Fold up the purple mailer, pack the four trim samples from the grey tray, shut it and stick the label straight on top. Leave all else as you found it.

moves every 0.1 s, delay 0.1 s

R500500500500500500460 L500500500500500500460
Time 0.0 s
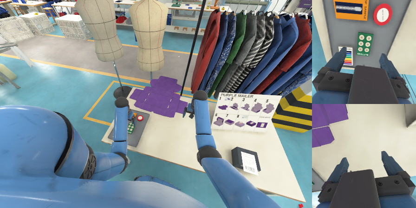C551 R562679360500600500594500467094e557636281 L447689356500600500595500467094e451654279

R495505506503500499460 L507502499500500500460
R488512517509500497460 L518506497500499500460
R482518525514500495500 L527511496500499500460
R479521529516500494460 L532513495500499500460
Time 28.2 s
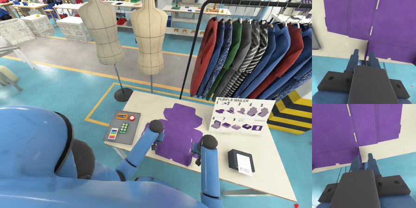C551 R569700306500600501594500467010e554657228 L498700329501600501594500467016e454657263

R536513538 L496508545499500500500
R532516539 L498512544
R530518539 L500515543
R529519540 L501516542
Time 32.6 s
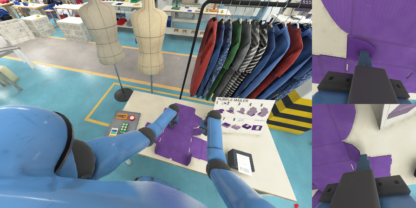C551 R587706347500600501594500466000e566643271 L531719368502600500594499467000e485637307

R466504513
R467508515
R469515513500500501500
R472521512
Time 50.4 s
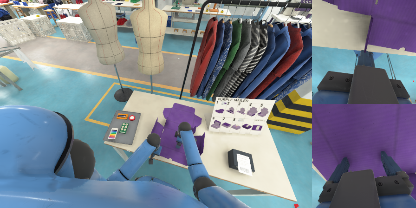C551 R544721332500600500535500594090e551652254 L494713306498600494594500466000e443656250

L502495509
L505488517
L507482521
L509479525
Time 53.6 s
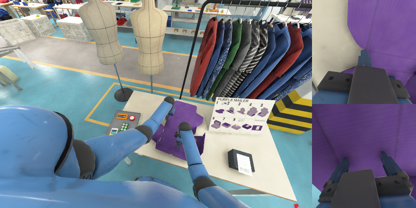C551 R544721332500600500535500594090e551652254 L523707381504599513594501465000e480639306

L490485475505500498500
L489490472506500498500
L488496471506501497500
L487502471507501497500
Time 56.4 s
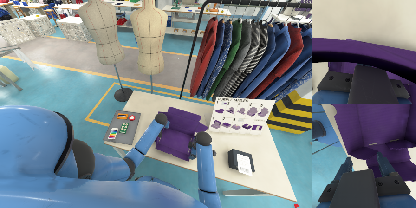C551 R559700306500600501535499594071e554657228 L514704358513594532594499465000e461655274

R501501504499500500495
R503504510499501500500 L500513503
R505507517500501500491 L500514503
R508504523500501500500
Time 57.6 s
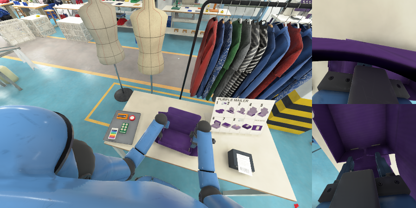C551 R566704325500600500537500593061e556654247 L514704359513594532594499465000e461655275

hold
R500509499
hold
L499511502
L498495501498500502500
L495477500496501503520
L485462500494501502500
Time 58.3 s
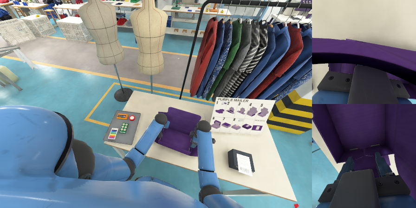C551 R566704324500600500537500593061e556654245 L513701357511595530594500465000e462655274

L473461499493501500536
L462472500492501499500
L454484502492501498531
L451497503492502496500
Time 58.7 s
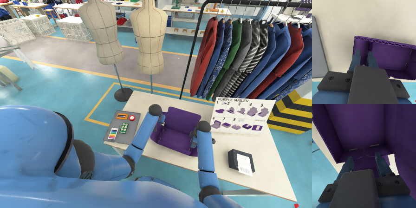C551 R566704324500600500537500593061e556654245 L499687357513597520593496463036e459655277

L453510503491502495519
L469527502486501492500
L488538500482501489500
L503533497483502486500
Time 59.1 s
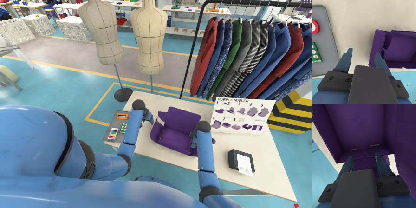C551 R566704324500600500537499593061e556654245 L483694358524597502590478463062e455654281

L514522494485502482510
L526515491487500479500
L534513488490500479500
L538511486493500484500
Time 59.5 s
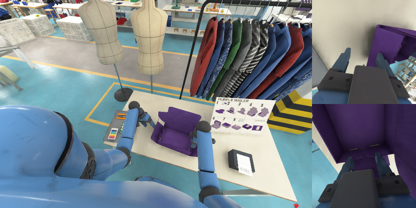C551 R566704324501600500537499593061e556654245 L491703354550584481579446470072e454653286

L540509484496500490488
L540505484
L537503485501500503500
L523501491506500511500
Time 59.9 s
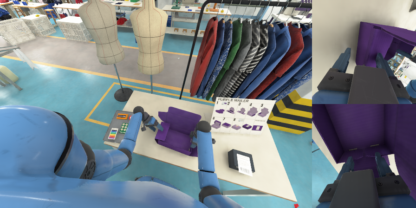C551 R566704324500600500537499593061e556654245 L508706348560576477571435473060e457653283

L509500496511500518491
L503501500514499519500
L502503502517498517490
L502505504520497515500
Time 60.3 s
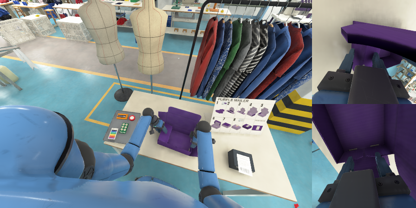C551 R566704324500600501537499593061e556654245 L512706346540591492584460465045e459655276

L501507506521497514490
L499510507522496512490
L498512508523495509490
L496514508522496505489
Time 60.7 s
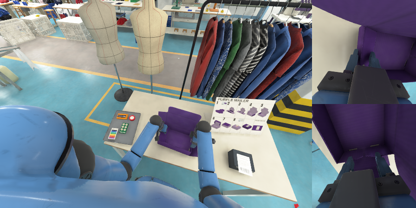C551 R566704324500600501537499593061e556654245 L512710348521595524592490462026e456656266

L495516507521497500500
L495520505514498499500
L495520503507499499478
L496514502
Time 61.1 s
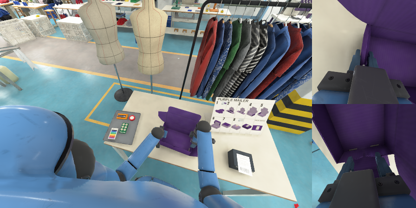C551 R565704325500600501537499593061e556654246 L511715350519585549593500464017e450657259

hold
hold
hold
hold
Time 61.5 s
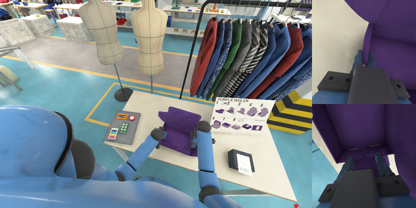C551 R566704325500600501537499593061e556654246 L511715351520584550593500464012e450657259

hold
L498510501499500501500
hold
hold
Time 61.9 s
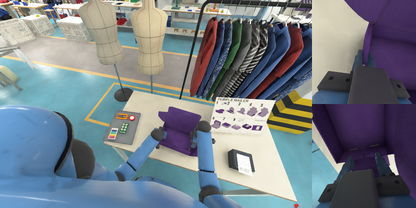C551 R566704325500600501537499593061e556654246 L511715351519584550593500464012e451657259

hold
R500490498503505499497 L498513501499500501507
R500472499506510498500 L497516501
R504463500508516499500 L497519501
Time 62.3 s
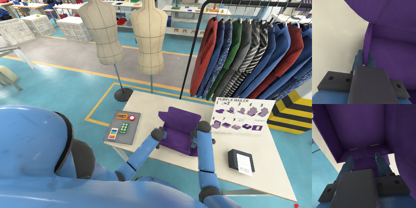C551 R565700324501600504541496591062e555655243 L511715351519584550593500464012e451657259

R510467499508520500500 L498520501499500501507
R514476498507522502497 L498522500
R516485497507523503500 L498523501
R518489497506524503497 L498523501
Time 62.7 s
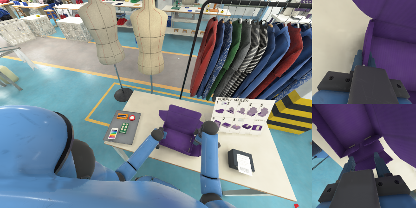C551 R570687323503599515567486573055e556655239 L511717351519585549593500464014e452657261

R518491497504524504500
R517496498502524505497
R516502498501524506500
R516504498500523507497
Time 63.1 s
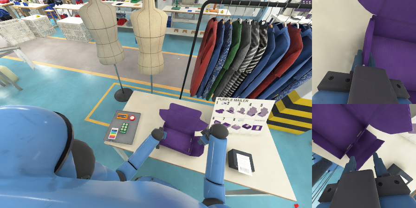C551 R577684320503598520590488543049e557656237 L511718351518586548593500464013e452657261

R517505498499523508500
R517505498499523508497
R516504498499523507500
R516504498499524507497
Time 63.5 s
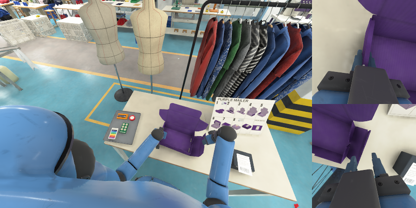C551 R584685318499598520600500508043e558656237 L511718351518586548593500464013e452657261

R516505498499524507503
R516508498499522508500
R515512498498520509500
R511525499496512512500
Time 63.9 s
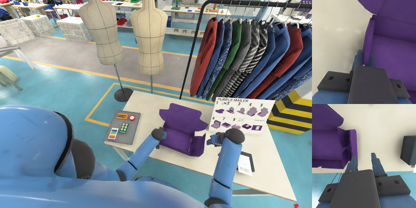C551 R591688315494598520596511473040e560656237 L511718351518586548593500464013e452657261

R506534500495503514500
R503524501496500510500
hold
hold
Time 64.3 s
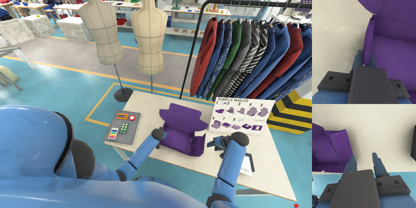C551 R593697314479597515591525466046e563655240 L511718351518586548593500464013e452657261

hold
hold
R501502503
hold
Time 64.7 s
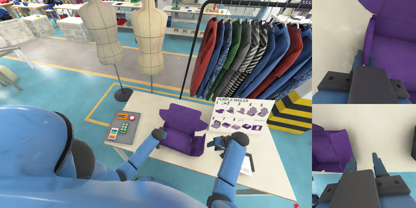C551 R593697314480597515591524466046e563655240 L511718351518586548593500464013e452657261

hold
hold
hold
R501503505
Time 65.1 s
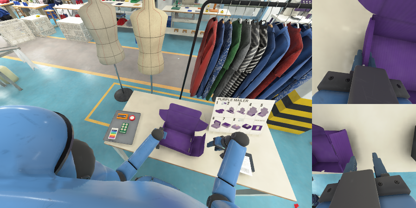C551 R593697314480597515591524466046e563655240 L511718351518586548593500464013e452657261

R501503506
R501502505
R501502504
hold
